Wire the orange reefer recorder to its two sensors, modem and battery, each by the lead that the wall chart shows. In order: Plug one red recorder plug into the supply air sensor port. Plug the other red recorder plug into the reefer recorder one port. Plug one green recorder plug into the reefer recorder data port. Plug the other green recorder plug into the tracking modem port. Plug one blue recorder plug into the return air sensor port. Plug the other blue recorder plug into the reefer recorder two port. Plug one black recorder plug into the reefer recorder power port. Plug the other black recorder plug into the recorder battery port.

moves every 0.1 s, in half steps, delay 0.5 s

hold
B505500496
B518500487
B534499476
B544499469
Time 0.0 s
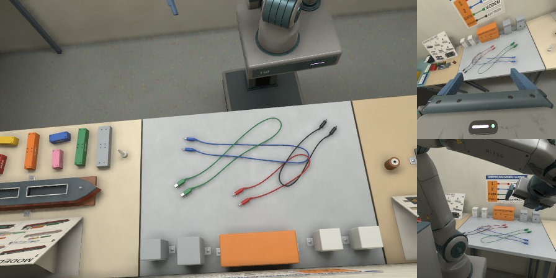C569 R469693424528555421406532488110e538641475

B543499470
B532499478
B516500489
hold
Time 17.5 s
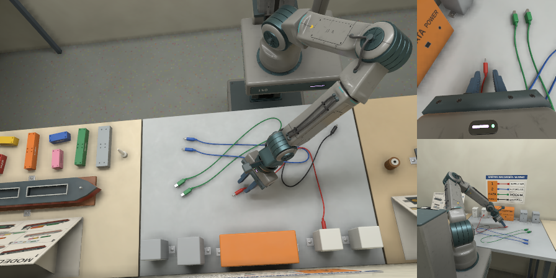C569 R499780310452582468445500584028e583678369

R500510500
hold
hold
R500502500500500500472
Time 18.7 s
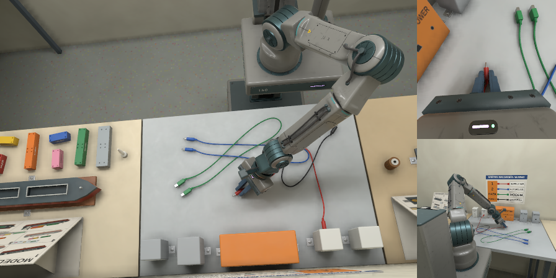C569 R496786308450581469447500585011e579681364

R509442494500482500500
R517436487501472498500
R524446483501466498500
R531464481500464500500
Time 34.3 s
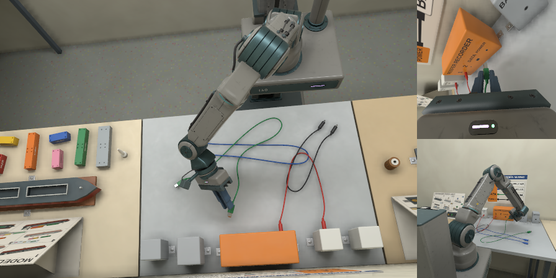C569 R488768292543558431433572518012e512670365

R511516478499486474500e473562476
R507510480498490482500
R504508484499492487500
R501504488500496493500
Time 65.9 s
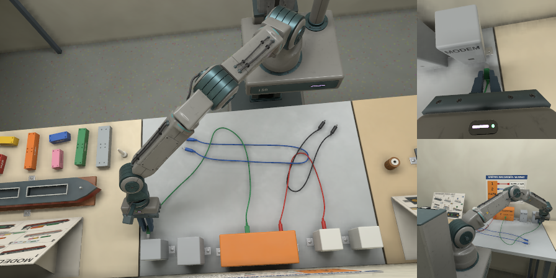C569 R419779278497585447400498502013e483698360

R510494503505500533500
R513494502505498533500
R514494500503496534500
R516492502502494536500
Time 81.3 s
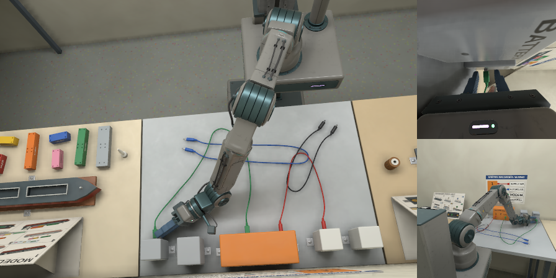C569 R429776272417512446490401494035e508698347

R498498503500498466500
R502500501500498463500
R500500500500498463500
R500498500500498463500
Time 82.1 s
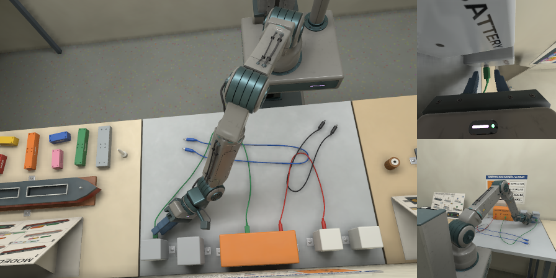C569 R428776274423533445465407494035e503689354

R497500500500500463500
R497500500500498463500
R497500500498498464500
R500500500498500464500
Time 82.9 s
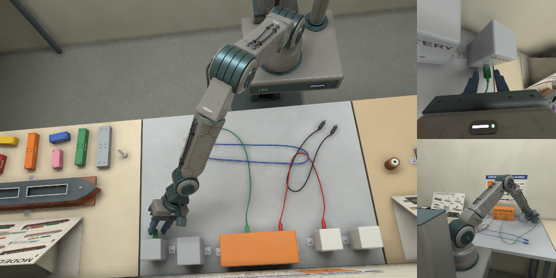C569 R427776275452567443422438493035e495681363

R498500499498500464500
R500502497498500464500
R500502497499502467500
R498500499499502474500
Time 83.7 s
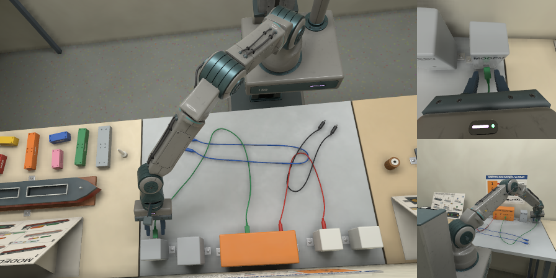C569 R427776274492581442401486495035e488688363

R500500500500500500500
R500500500500500500465
R500500500
hold
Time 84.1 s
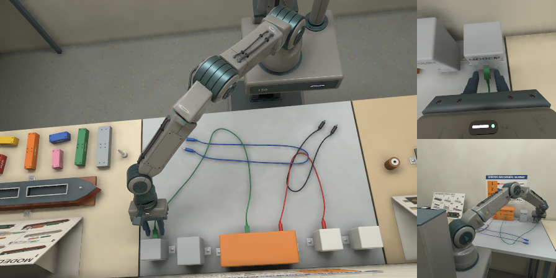C569 R427776274502581442400499495035e484692363

hold
hold
hold
R500500497
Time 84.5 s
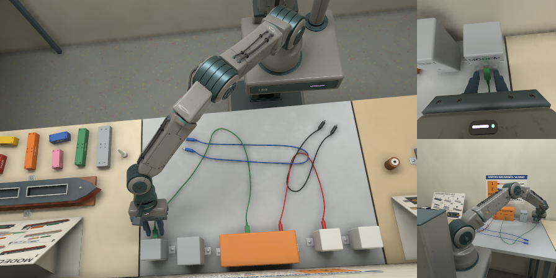C569 R427776274502581442400499495017e484692363

R499500494
R500500490
R500500486497500500500
R500500483
R501500478
R499500477
R501500478
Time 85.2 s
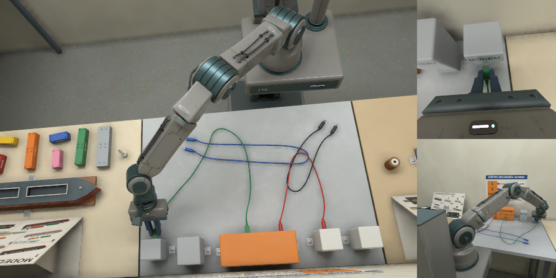C569 R427776274502582442400500495014e484693363

R501500478
hold
hold
R501500474
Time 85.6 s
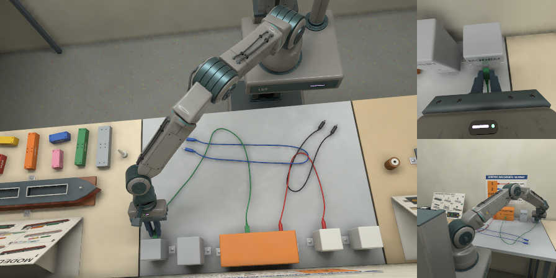C569 R427776273503582442400500495014e483694362

R503500472
R502500477
hold
hold
R501500491
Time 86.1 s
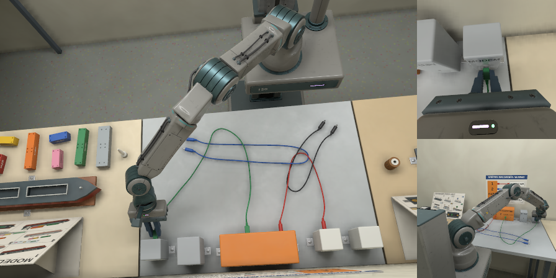C569 R427776273503582443400500495014e484694362

R500500500499500502500
R500500503
R501500506
hold
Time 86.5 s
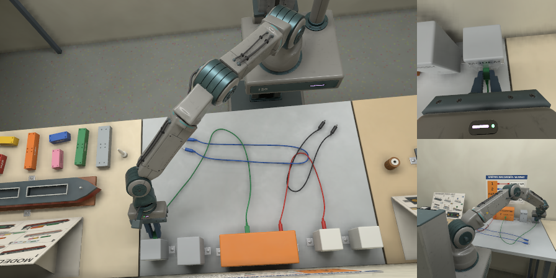C569 R427776272503582443400500495014e484695362

R502500504500500500500
R499500504
hold
R500500500500500500500 B500500500
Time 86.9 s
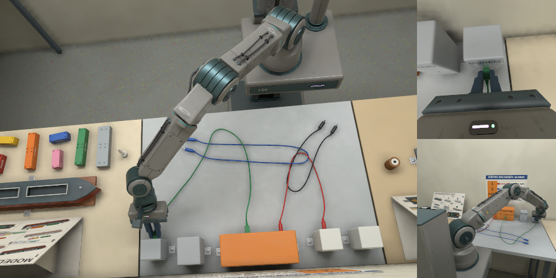C569 R427776272502582442400499495014e484693362

hold
hold
hold
R502498501500500500514
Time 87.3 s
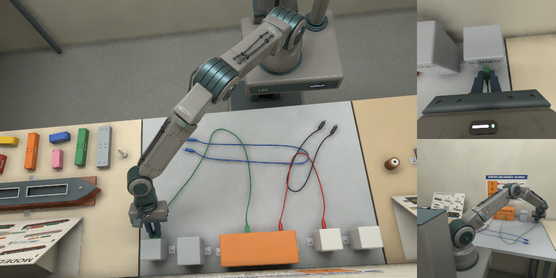C569 R427776272502581441400499495014e484693362

hold
R500498500
hold
R500500500
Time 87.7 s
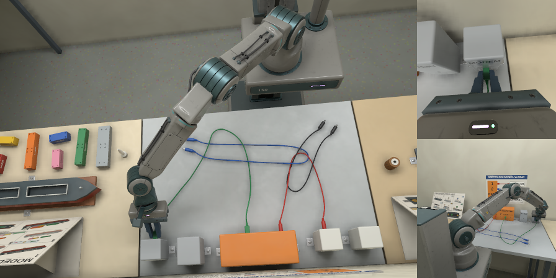C569 R427776272502581441400499495014e484693362

R501486508500502500500
R502468518500504500500
R507458532496514499500
R515464540490526500500
R522476545484534501500
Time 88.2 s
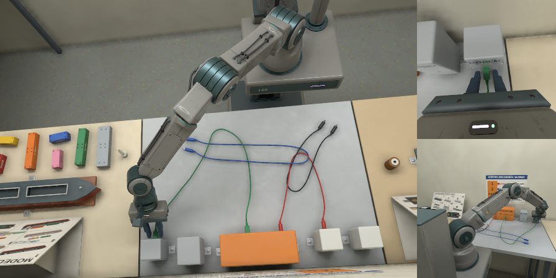C569 R427776272502581441400499495028e484693363

R522486545484536501500
R519492546487536501500
R518494543490536503500
R519494536493530503500e486468554
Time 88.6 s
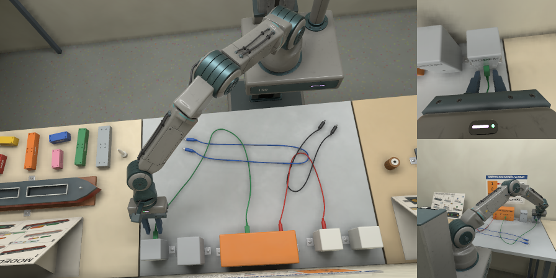C569 R428771276499580440400499500028e486686365

R516500529497522500500e500480527
R512506524500516500500e535482488
R513504519499514502500e558484468
R510498520498516503500
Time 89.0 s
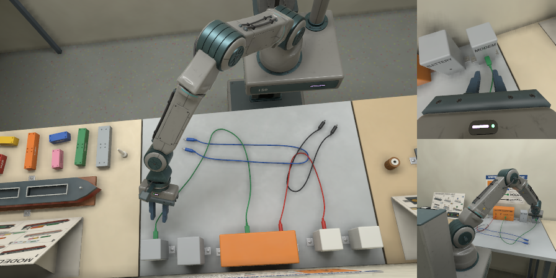C569 R432767285482573434403500525028e489672376

R512498531499524502500
R517498542499534502500
R521498550499538502500
R523498551499540502500e617502454
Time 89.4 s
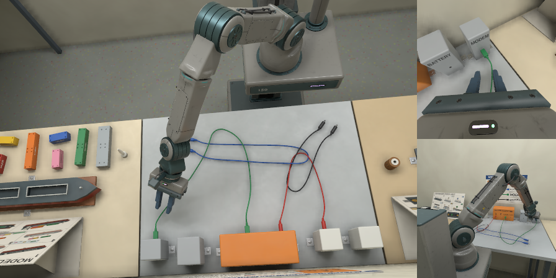C569 R435767292470571436409500542028e490666382

R520498554499540502500e618510456
R524498552502540501500e614516461
R524498552502540501500e604520469
R523500554500540500500e595522474
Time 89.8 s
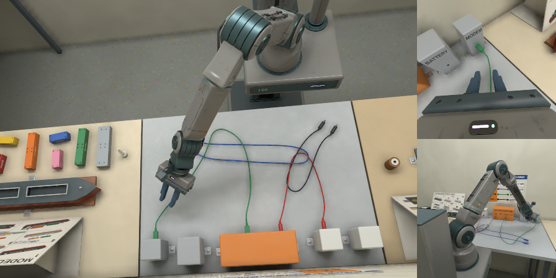C569 R438767298459570441418500557028e507663374

R525504555501540498500e580520484
R526504553502540497500
R526506553502540497500
R526508553503540495500
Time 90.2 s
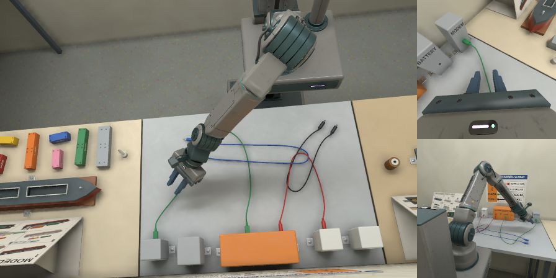C569 R443766309444569454437500577028e530664366

R527512551503538492500e512490511
R528514550503538490500e489478519
R525516550501538488500e471474523
R526518546502536487500e460472525
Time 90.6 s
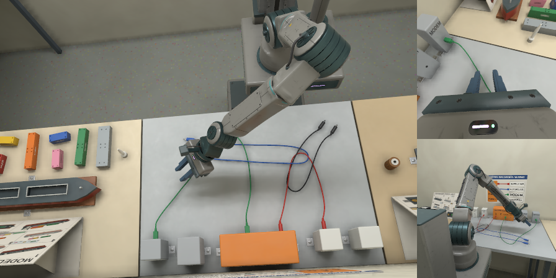C569 R448767320435570472461501592028e546667363

R525522545500536486500e453476521
R520526541499536487500e450482515
R513530534498532489500e452492505
R505530523499526492500e461502496
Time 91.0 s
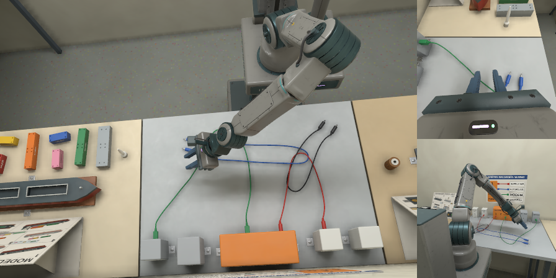C569 R454769331434574491488500599028e550666365

R500526514499518494500e470508491
R497522508501512498500e478510489
R496512502500506500500e486506492
R497506500
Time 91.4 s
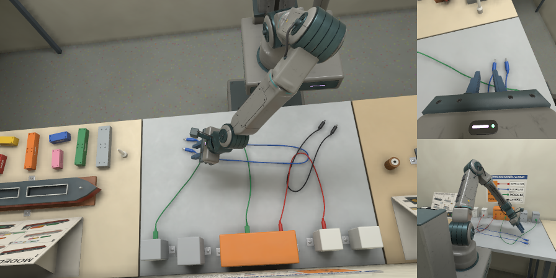C569 R458774341441580508514501599028e541661369

hold
hold
R493502503
R485504507e486502500
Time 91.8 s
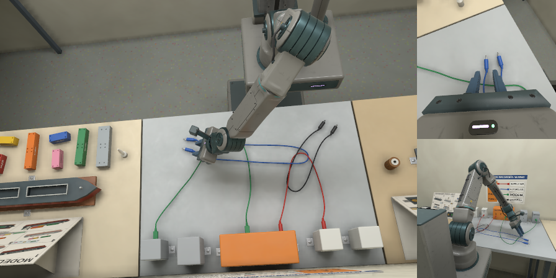C569 R459779345446582516528500596028e535662368

R477508508e477504498
R475512507e476508495
R478516506502500501500e481512489
R484520506
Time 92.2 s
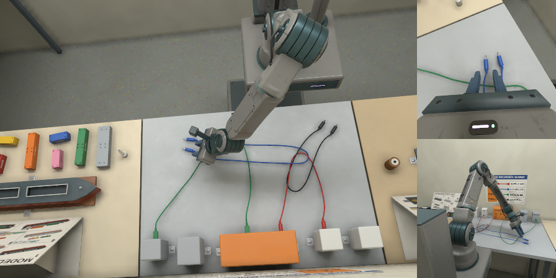C569 R458780345446582516529500596028e534663367

R490518503
R494516501
R497512500
R497510500
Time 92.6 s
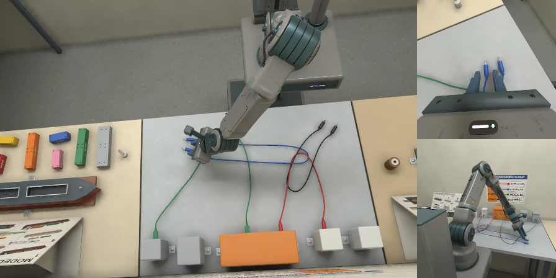C569 R454782346446582516529500596028e530664366

hold
hold
hold
R500502500
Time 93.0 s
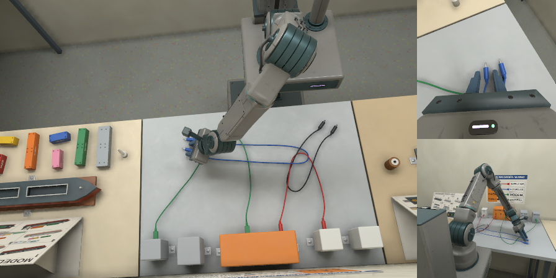C569 R452786347445582517529500596028e528666364

R500504500
R500506500
R500500500
hold
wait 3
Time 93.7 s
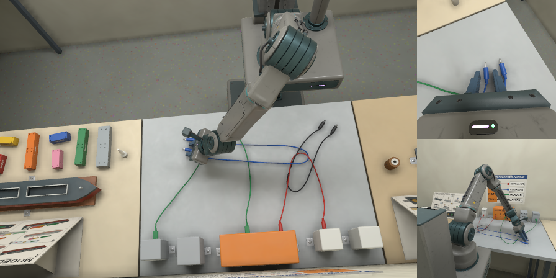C569 R452786347445582517529500596027e528667363

hold
R500500500500502500472
hold
R500500500500500500500
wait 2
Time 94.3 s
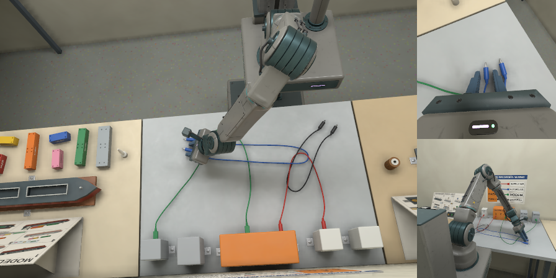C569 R452786347445582517529500596028e528667363

hold
R500492500
R503474500500498500500
R517456493500492500500
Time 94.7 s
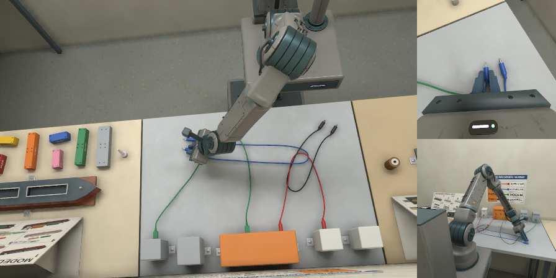C569 R452786347445582517530500596011e528667363

R544442480500480500500
R568440470500468500500
R582452465500464500500
R586466463500462500500
R587478461500462500500
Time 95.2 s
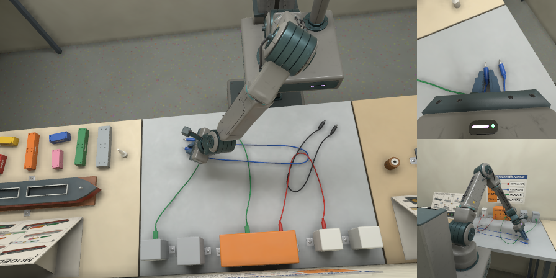C569 R452783347445582517529500596011e528666364

R590484461500462500500
R592492460500462500500
R595496460500462500500
R595498460500464500500
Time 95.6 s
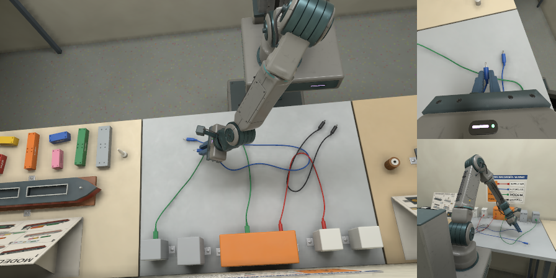C569 R467772340443582504506500600011e536656376

R595498460500462500500
R595502460501462498500
R597502461501462498500
R595500460498462499500
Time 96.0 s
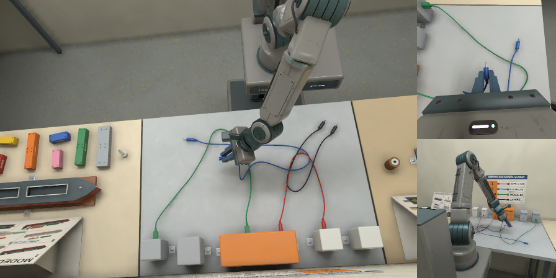C569 R486769332444582488478500598011e545651384

R597500461498462499500
R597500461500462500500
R598500460500462500500e528504505
R600500461500462500500e529506504
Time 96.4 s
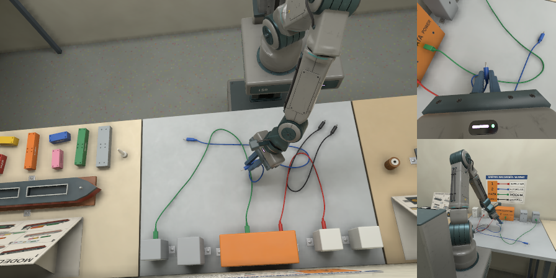C569 R506769324449582473453500588011e552650388

R598500462501462498500e523506502
R598502462501462498500e520506500
R597502461498462499500e518508496
R598502462498462499500e519510494
